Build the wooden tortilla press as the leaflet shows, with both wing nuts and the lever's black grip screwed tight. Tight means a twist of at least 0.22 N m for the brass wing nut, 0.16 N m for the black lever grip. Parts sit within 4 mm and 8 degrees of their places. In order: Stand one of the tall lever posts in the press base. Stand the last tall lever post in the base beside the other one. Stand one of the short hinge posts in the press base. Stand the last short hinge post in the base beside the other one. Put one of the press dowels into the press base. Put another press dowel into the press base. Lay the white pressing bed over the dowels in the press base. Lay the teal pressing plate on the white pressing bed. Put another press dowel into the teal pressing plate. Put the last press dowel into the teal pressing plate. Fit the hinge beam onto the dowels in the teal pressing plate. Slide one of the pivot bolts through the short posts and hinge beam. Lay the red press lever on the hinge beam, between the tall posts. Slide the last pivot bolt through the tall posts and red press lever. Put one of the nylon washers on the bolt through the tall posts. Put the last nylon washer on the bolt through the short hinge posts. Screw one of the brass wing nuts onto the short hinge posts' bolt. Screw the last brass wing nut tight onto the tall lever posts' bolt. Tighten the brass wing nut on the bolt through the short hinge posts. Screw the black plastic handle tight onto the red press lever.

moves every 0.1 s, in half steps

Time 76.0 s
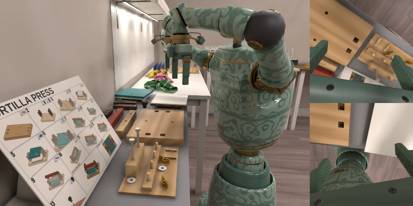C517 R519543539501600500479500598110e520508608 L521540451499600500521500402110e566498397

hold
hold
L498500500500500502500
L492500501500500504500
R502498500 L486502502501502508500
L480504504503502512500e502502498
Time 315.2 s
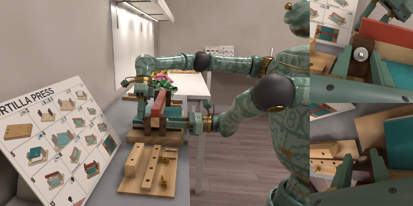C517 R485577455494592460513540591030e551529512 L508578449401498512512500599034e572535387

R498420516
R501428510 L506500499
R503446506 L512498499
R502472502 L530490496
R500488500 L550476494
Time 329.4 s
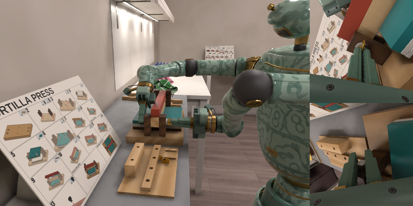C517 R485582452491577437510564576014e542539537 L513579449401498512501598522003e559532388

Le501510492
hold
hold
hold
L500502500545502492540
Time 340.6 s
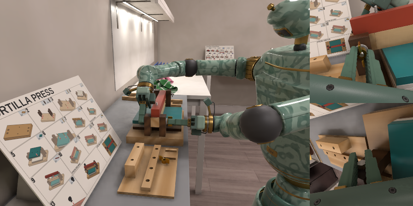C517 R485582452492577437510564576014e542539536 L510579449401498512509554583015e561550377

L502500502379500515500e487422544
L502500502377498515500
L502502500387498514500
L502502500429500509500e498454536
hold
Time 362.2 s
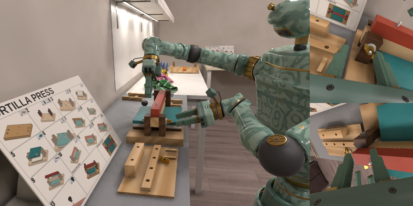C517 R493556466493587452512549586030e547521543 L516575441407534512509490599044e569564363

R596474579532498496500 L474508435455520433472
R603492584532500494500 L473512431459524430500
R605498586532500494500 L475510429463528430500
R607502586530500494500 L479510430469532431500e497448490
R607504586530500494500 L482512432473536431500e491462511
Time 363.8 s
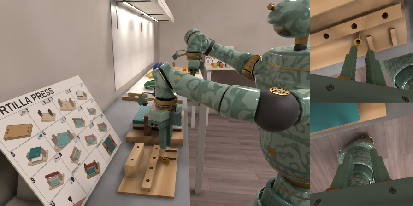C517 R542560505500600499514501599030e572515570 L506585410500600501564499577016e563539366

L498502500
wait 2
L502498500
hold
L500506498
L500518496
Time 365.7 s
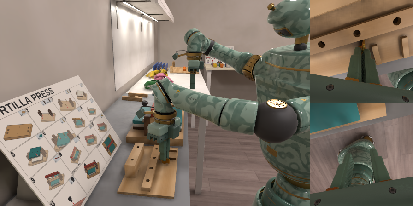C517 R542560505500600499514501599030e572515570 L505596409499600500562501578003e563546366

hold
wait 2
L500484500
L500470500500498500500
L502454502498494502500
L502446502493486509500
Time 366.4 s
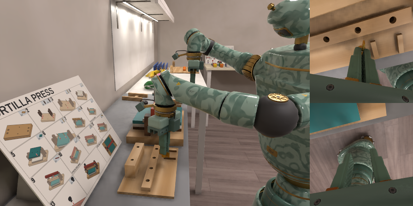C517 R542560505500600499514501599030e572515570 L505589409498600499560503580003e563543366

L503458506487470522500
L503476512484454532500
L504490520487444544500
L505496524494442551500
L507496527507444556500
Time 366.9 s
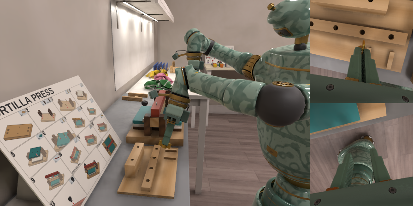C517 R542560505500600499514501599030e572515570 L506584413466592481514524596003e564535364

L510494529517448556500
L510490533527452557500
L510486535535454556500
L514484533541458555500
L516482530545460553500
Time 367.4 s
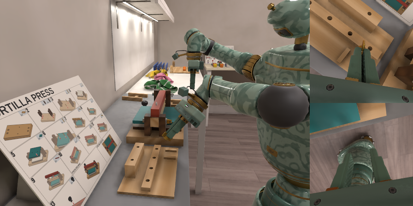C517 R542560505500600499514501599030e572515570 L509581422430570484467489594003e564536362

L518478528551462550500
L520476528554466550500
L521476524558468549500
L523474519560470547500
L526474517562472545500
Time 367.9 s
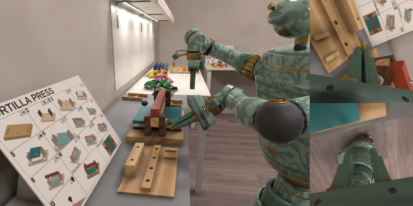C517 R542560505500600499514501599030e572515570 L514575428411544489460436565003e564545363

L528474513564474545500
L529476508566476544500
L531478502566476542500
L532482498566478544500
L532486496564480543500e529582521
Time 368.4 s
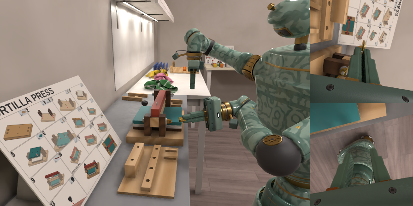C517 R542560505500600499514501599030e572515570 L523569430402510485490401502003e569567367

L526492495550486532500e522558517
L518496496533490522500e516538512
L510498497516494512500
hold
hold
hold
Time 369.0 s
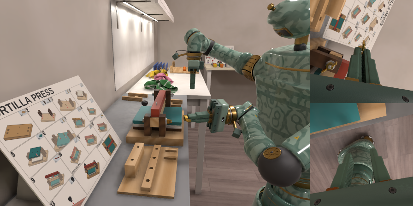C517 R542560505500600499514501599030e572515570 L526568429402500480504402481003e573576369

B500498498
B498491492
B496482483
L503498506500500500500 B495473475
B493465467
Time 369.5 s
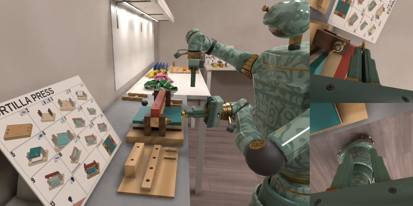C517 R545560520500600500519500598030e577515581 L525568445401500486503402480003e569576380

B491459462
B490455457
B489453455
B489452455
B490453457
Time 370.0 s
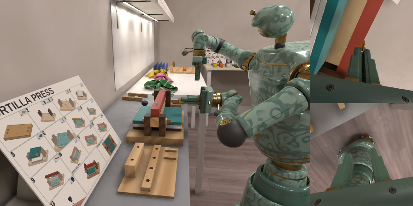C517 R559560561500600499534501594030e600515615 L527568490400500501500402480003e561576418

B491457460
B492464466
B494472473
B496480482
B498490491
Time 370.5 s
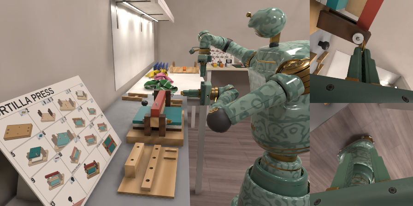C517 R571560586500600499544501590030e619515637 L532568519401500511498402480003e558576446

hold
hold
hold
hold
hold
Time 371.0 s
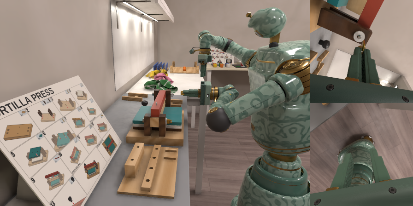C517 R571560586500600499544501590030e620515638 L532568519401500512498402480003e558576447

hold
R486498488496516500500 L500498496
R467500474492534499500 L497498494502500500500
R442500455486556498500
R424500441481574496500
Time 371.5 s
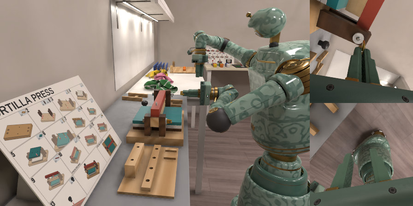C517 R562560579500600492569505572030e613515635 L532568518401500512498402479003e558576446

R417498434477584495500
R415498434477586491500
R415498434476584489500
R413498432476584485500
R413498434476584483500e440510455
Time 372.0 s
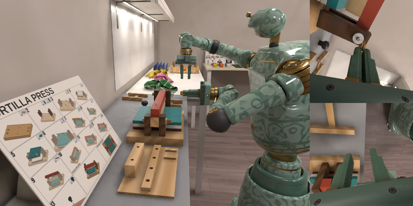C517 R539560562499596473600502502030e595517625 L532568518401500511498402479003e558576446

R413498434475584479500
R415498434475582477500
R415498434474580473500
R413496434474580469500
R413496432474578467500
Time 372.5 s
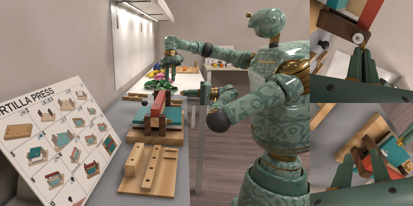C517 R516559545497589455572471437030e579522610 L532568518401500511498402479003e558576446

R413500432473576463500
R416504436475576461500
R420514439475574459500
R429524444475568457500
R445530458479554464500
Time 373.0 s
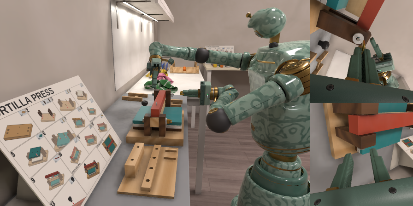C517 R496563529495579439506439421030e567528588 L532568518401500511498402479003e558576446

R462526472485538476500
R480514486493522489500
hold
hold
hold
hold
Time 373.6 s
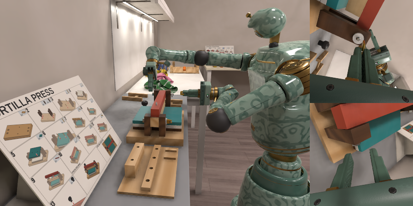C517 R492566527492577436491436424030e565531581 L532568518401500512498402479003e558576446

hold
R500498502
hold
L502500502
hold
hold
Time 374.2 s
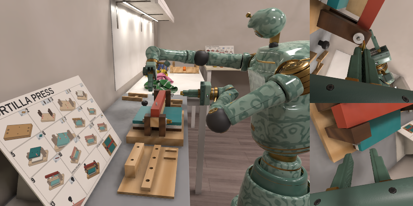C517 R492566527492577436491436424030e565531581 L532568518401500511498402479003e558577446

R503508494
R506518487
R510528481
R511530478
R508524481500502500500
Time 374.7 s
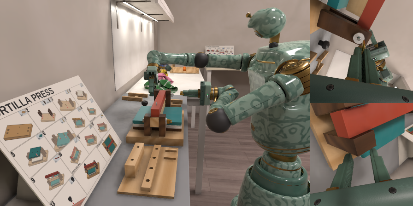C517 R493572523492577436491436424030e565535583 L532568518401500512497402479003e558577446

R504516487
hold
R502500498
hold
R502498500500500500470
hold
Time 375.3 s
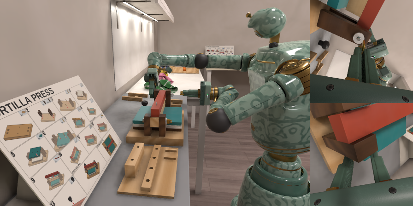C517 R494574521492577436490436424022e565536583 L532568518401500512498402479003e558577446

hold
hold
hold
hold
R504500500
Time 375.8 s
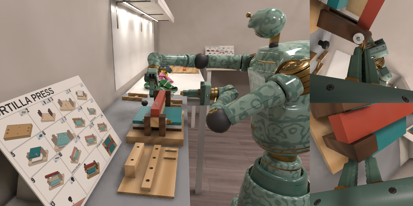C517 R494574521492577436490436424014e565536583 L532568518401500512498402479003e558577446

R506498499
R506498499
hold
hold
L492500499
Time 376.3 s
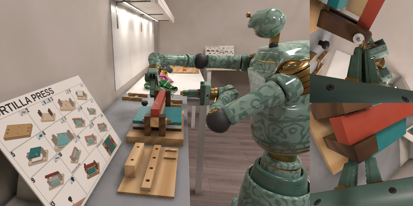C517 R494574521492577436490436424014e566536584 L532568518401500512498402479003e558577446

L482504498
L471508497
L468510500500500502500
L474506501e489474495
L484502500500500500500
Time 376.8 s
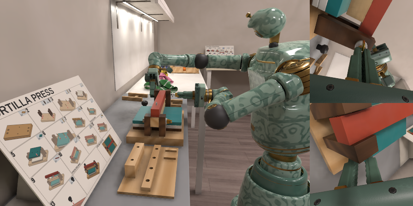C517 R494574521492577436490436424014e566536584 L525570518401499511499402479003e555571444

L492498499
L496498500
L498498500
hold
hold
hold
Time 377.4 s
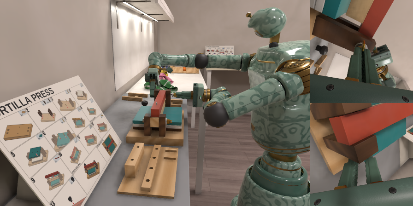C517 R494574521492577436490436424014e566536584 L523570518401499511498402479003e555570444

L498498500
L492498501
L492498501
L494500501
L498500500
hold
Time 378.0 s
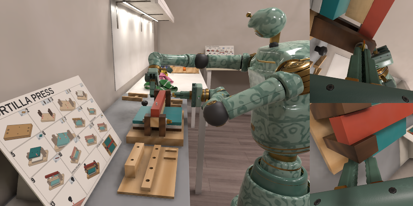C517 R494573521492577436490436424014e566536584 L522570518401499511499402479003e554569444

hold
L498500500454500506500e489472505
L498500500407500511500
L498500500387500512500e478438515
L498500500387500512500
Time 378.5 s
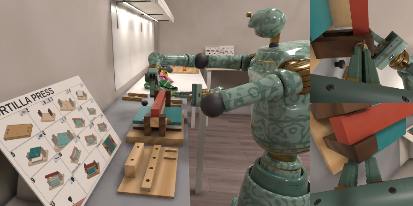C517 R494574522492577436490436424014e566536584 L522570518401499511505409540003e551561446

L498500500385500514500e482432520
L498500500383500514500
L498500500383500512500e489426528
L498500498385500512500e494424533
L498500498385500514500
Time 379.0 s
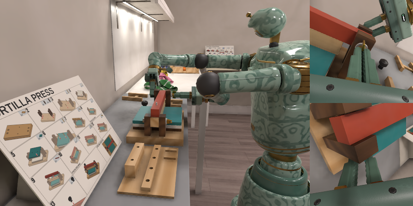C517 R494573522492577436490436424014e566536584 L521570518401499512512490599003e548543452

L498500498385500514500e503424542
L498500498385498512500
L498502498385498512500e514422551
L498502498385498512500
L498502498393500511500
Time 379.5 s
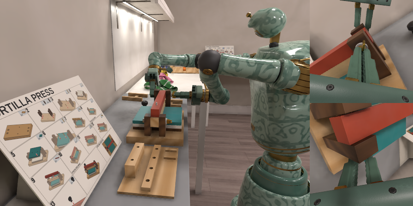C517 R494573522492577436490436424014e566536584 L521570518401499511506581559003e551525464

L502502498430500507500
L506502497
L506502497494500501500
hold
hold
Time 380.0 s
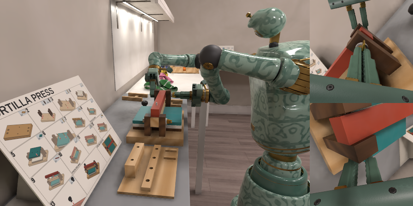C517 R495573521492577436490436424014e566536584 L522570518401499512504591541003e552520467

L502502500545500492540
L498502500593500487540
L496500500613500486534e483558458
L496498500613500488500
L500498502611500488500
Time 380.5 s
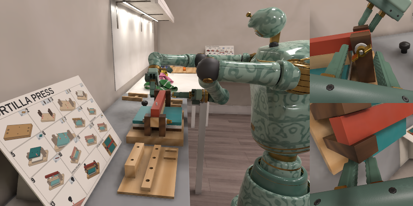C517 R494573521492577436490436424014e566536584 L521570518401500511510539592044e549531458

L500500500611500488500e493570461
L498498500613500488500
L498498500613500488500e502564468
L498498500613500488500
L500498502613500488500e509562475
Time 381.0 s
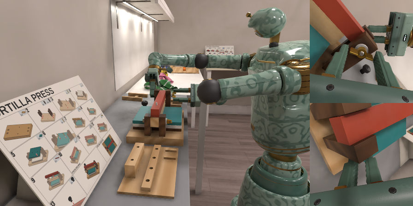C517 R494574521492577436490436424014e566536584 L520570518401500511508431572044e549550449

L500498500611500488500
L500498502611502488500e514558480
L498500500613500488500
L498498500598500490460e517546488
L500498500516500498460
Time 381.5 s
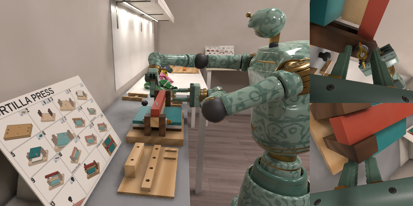C517 R494573521492577436490436424014e566536584 L519570518401499510499401489018e553565444

L502498500429502509467e485456508
L502500502387502514500
L502500500379500515500e482430520
L502500500377500513500
R500500500500500500500 L502500500375500513500e488422530
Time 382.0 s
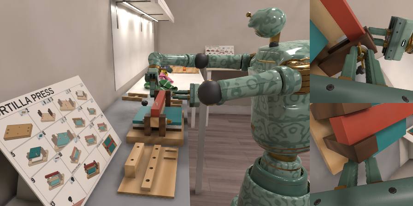C517 R495573521492577436490436424014e566536584 L519570518401499511509440579015e549551448

L502502500377500513500
L502502500379500513500e499422538
L502502500381500513500
L502502500379500513500e510418549
L502502498379500513500
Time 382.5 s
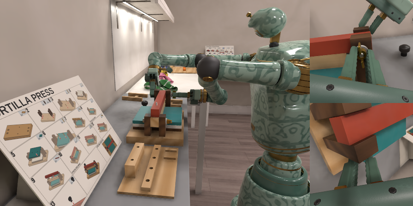C517 R494574521492576436490436424014e566536583 L519570518401499511509546588015e549530459

L502502498379500513500
L502502498378498511500
L502502498388498510500e528442549
L502502498430500507500
L502502498474500501500
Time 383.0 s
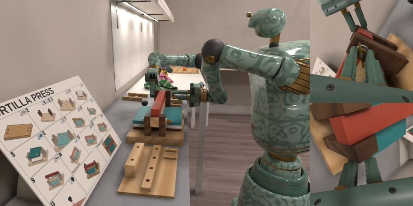C517 R494574521492576436490436424014e566536583 L519570519401499511501598521015e555515471

hold
hold
L500500500500500500500
hold
hold
hold
L500500500500500500500
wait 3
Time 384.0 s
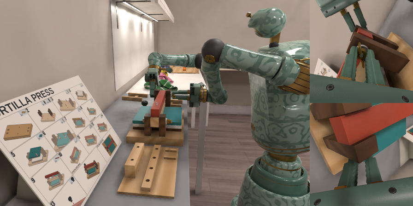C517 R494574521492577436490436424014e566536583 L519570519401499511501598520015e555515471

L500500500510500499529
L502500500552500494500
L504500501595500488500
L504502501617500486500
L502500502621500487500
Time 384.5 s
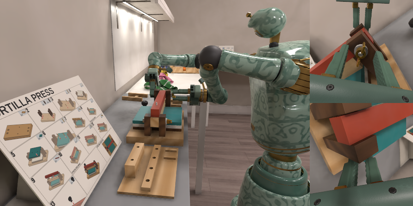C517 R494574521492577436490436424014e566536583 L519570519401500511508571570044e551522465

L500498500621500487500
L500498500621500487500e486574451
L502498500623500487500
L502498502621500487500e499578462
L502498500621500487500
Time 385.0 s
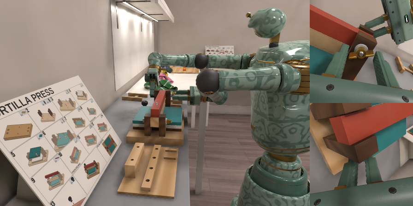C517 R494574521492577436490436424014e566536584 L519570519401501511510467594044e548543452

L502498502622500489500e508570471
L502498502622500489500
L500498502621500487500e513566478
L502500500621502487500
L502498500605502489460e518554484
